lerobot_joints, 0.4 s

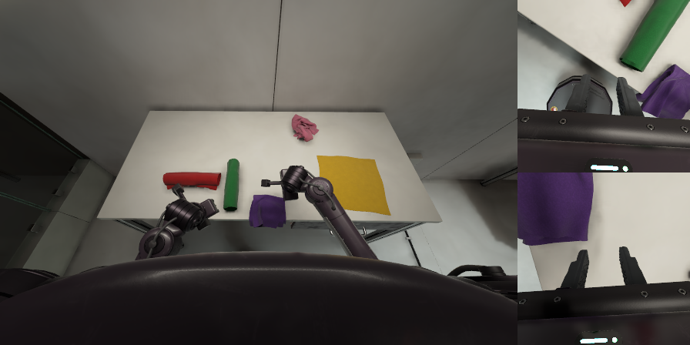R joints 0 15 -24 105 -32 -80 142, 456 -109 977, 32 0 -95, 94 11 32, 40. L joints -34 19 -11 134 -8 -78 59, 333 184 1021, 34 0 -94, 47 -87 17, 34. Torso joints 945. Base. Head 0 58. Camera 122 0 1642, 53 0 -85, 0 -100 0
{"right_j1.pos": 0.0, "right_j2.pos": 15.0, "right_j3.pos": -23.7, "right_j4.pos": 104.7, "right_j5.pos": -31.6, "right_j6.pos": -79.8, "right_j7.pos": 142.3, "right_grip.pos": 36, "left_j1.pos": -34.1, "left_j2.pos": 18.7, "left_j3.pos": -10.8, "left_j4.pos": 134.0, "left_j5.pos": -8.3, "left_j6.pos": -77.6, "left_j7.pos": 59.3, "left_grip.pos": 31, "t1.pos": 945.3, "forward.pos": 0.0, "left.pos": 0.0, "turn_left.pos": 0.0, "pan.pos": 0.0, "tilt.pos": 58.1}

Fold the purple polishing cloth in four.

{"right_j1.pos": 0.8, "right_j2.pos": 7.3, "right_j3.pos": -27.8, "right_j4.pos": 98.8, "right_j5.pos": -27.6, "right_j6.pos": -86.4, "right_j7.pos": 144.6, "right_grip.pos": 36, "left_j1.pos": -34.1, "left_j2.pos": 18.7, "left_j3.pos": -10.8, "left_j4.pos": 134.0, "left_j5.pos": -8.3, "left_j6.pos": -77.6, "left_j7.pos": 59.3, "left_grip.pos": 31, "t1.pos": 945.3, "forward.pos": 0.1, "left.pos": 0.0, "turn_left.pos": 0.0, "pan.pos": 0.0, "tilt.pos": 58.0}
